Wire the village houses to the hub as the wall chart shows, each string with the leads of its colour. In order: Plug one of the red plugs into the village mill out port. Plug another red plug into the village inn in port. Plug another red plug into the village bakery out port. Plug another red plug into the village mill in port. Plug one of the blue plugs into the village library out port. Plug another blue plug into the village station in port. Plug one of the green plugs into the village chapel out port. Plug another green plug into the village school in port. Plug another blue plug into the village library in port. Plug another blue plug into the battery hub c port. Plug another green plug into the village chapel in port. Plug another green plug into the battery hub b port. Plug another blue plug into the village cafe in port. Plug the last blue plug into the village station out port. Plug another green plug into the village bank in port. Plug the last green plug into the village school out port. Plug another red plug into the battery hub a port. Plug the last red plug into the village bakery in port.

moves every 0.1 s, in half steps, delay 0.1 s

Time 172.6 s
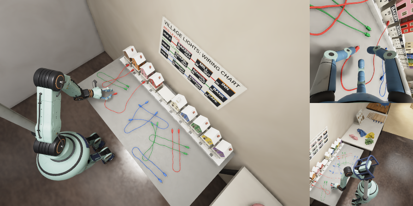C570 R420799383572560535564460435034t500475646i522512647m478512647e379676343

R506512503
R504508502
R502504502
hold
hold
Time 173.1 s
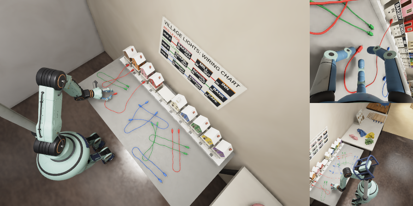C570 R420803383572560534564460435034t500475646i522512647m478512647e379679345

R500500500
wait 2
R516514500
R532528500
R536530504500502500500
R527524509i498500500m501500500
R517520508t500504499i494497498m506497498
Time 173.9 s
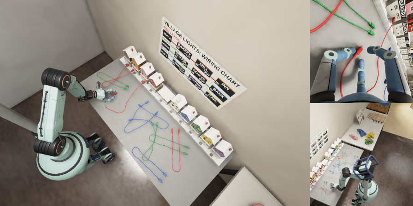C570 R426807384573560534564460434034t500475646i522512647m478512647e383683347

R509516505t500504500i496498500m504498500
R504512500t500501500i496498499m504498499
R502512498t500503499i493496497m506496497
Rt500505498i489494495m509493495
R502510498m508494496
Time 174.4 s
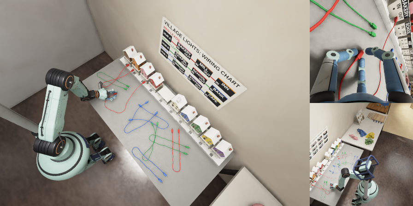C570 R428810385573560534564460434021t500482644i516509646m485510645e385686349

R502508498
Rt500501501
R500500496t500501501m504495498
R500492496
R502482498t500503500i499499500m504494498
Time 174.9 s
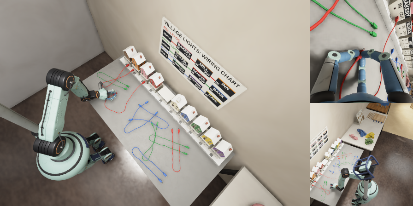C570 R428811385573560534564460434008t500486643i507504641m489509643e385687349

R500472500i500500501m502496499
R498468500t500502500i503502503m498498501
R500468500t500501500i505502503m498498501
R500476500i504502502
R500484500i501500501m502497500
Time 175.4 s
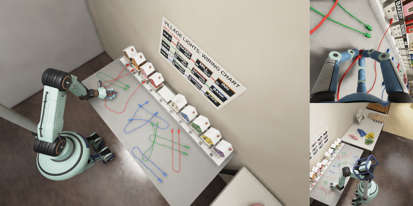C570 R428804385573560534564460434011t500485645i509505644m488508645e384680345

R500492500t500502499
Rm503498499
Rt500503499
Ri499500499
R500498502t500504499i497499499m504496498
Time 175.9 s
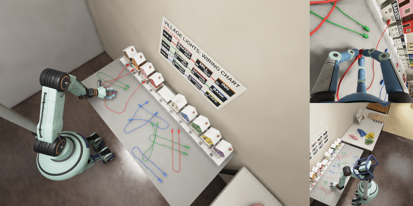C570 R428802385573560534564460434011t500485645i510505645m488508646e384679344

R500490514498498498500t500507497i494496496m508494495
R502482531495494495500t500508496i492495496m510492494
R504470553491492491500t500509496m510492494
R505458571490490487500i496498498
R506456583488488484500t500510495i495497497m512489492
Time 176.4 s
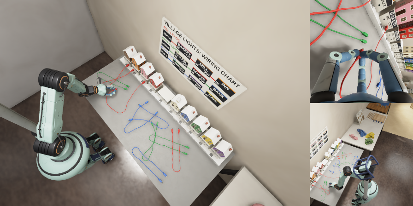C570 R429798392574558534564455438005t500486645i504502642m489508645e383678343

R505462587488488484500t500512494i492496495m514487490
R507476594488488484500t500513493i491495494m516487489
R506488595488488482500t500514492m516486488
R506496597488488482500t500516491i489494492m519484486
R506504597490488483500t500518489i487493490m521483483
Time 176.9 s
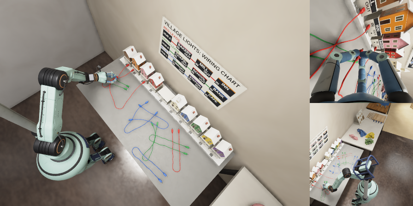C570 R431789416578551536562439451004t500487645i503502642m490508645e379683348

R506518595490486483500t500519489i486492489m522482482
R507530592490486481500
R509538588492486481500i487492490
R512542582494488483500
R518536569496490487500
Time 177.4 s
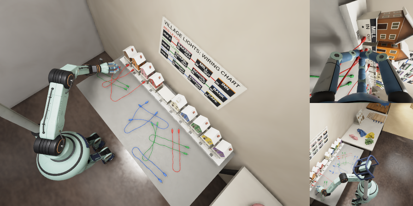C570 R433795442582541540555424465003t500488644i503502641m490508645e378703359

R524526553497492492500
R522514535i488493491m522481481
R516506518
R511502509t500517490i491495494m519482484
Rt500513493i496497498m514484489
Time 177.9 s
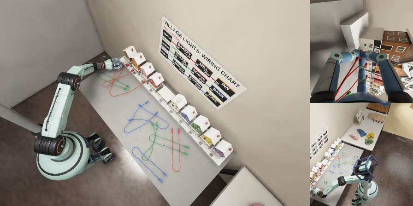C570 R437800454583537542552420469003t500488644i503502641m490508645e379718363

Rm514484488
hold
R502500500i496498497
hold
hold
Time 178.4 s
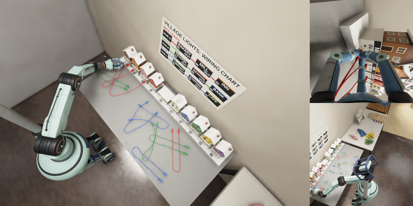C570 R438800455582537543552420469004t500487645i503502642m490508645e380719363

hold
R506498503498502502500t500514492i496498498m514483487
R511496507496504503500
R513496508
R509498507
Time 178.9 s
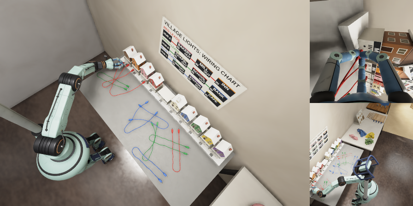C570 R440800456583539541552420470004t500487645i503502641m490508645e380720363

R507500507i497499499m514482487
R507500507
R507500505
R507502505
R507502507
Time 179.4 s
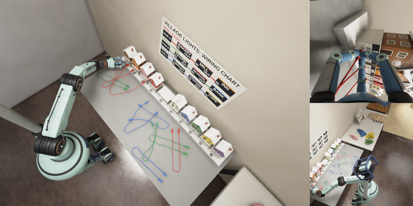C570 R442800457583539540552420470004t500487645i503502642m489507645e381722363

R509502507t500517490i495498498m517481485
R511502507t500519488i493496496m520480482
R513502508t499521486i491495494m522479479
R515504508
R515504510t499520487i492495495m522479480
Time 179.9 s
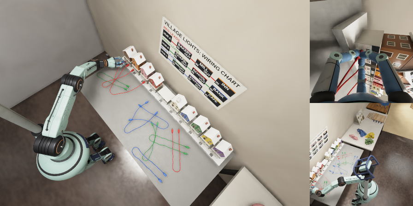C570 R443800458583539541552420470003t500487644i503502641m489507645e381724363

R515504510
hold
Rt500518491i485491488m524486483
R511504505
hold
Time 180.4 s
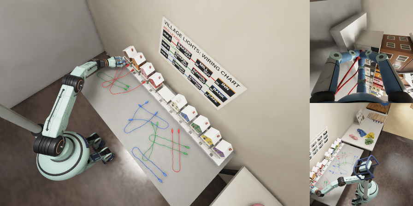C570 R444800459583539540552420470003t500487644i502502641m489507645e382725363

hold
R510504503t500513493i489493491m518488488
R508504501t500505498i496497497m506496497
R506504501t500499500i501500500m499500500
R504502500t500497500i503502500m497501500
R500498500t500495500i505503501m496502500
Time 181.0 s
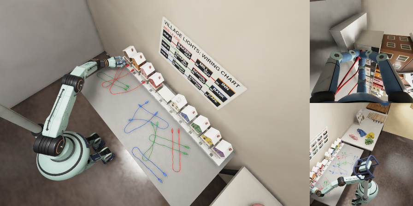C570 R444800459583539541552420470005t500487645i503502641m489509645e382724363

R494492499t500489501i516509504m491504501
R484482498t500487501i515508504m491504501
R478474497500498500500t500493501i513507503m494502501
R481474492502492498500t500499501i507504502
R488478482502486498500
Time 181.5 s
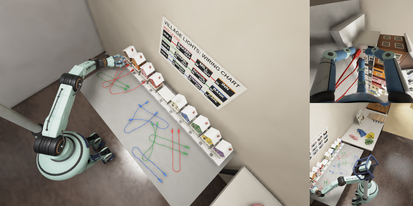C570 R441796459582539541552420470032t500473646i518510645m480513646e380720363

R496484471504480497500i502501501
R500492464506474497500
R503496460508470499500
R505496458508468499500m499500500
R505496460506468497500
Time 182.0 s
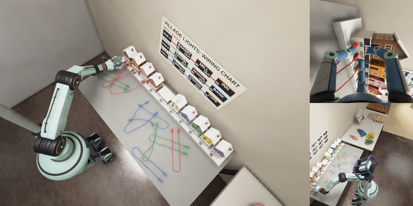C570 R439793452573535559556420477033t500475647i521512646m479512646e385704358

R505496460508468497500
R505496460508466499500
R505496460508466499500
R505494460508466499500
R507496461508466501500
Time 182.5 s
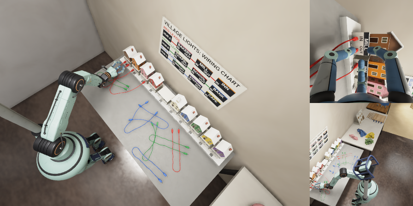C570 R439791441551529581560421490034t500475647i521512646m478512646e396696350

R507494461508466501500
R506496465508468501500
R505496472508474501500
R504498482506482501500
R503498492
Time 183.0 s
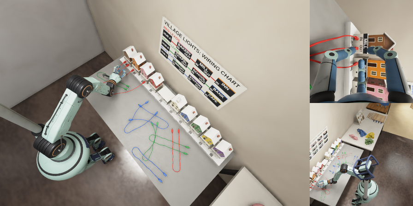C570 R439790431526523594563422502034t500475647i521512646m478513646e408694343

hold
R502500500
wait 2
R500500500
B500499500
B500496500
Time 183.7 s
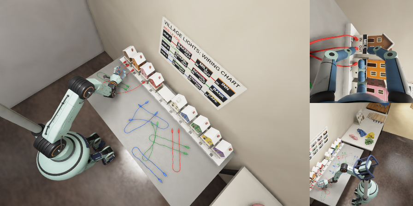C570 R440790430522522595563422503034t500475647i521512646m478513646e410694342

B500492500
B500487500
B499483500
B499480500
B500476500
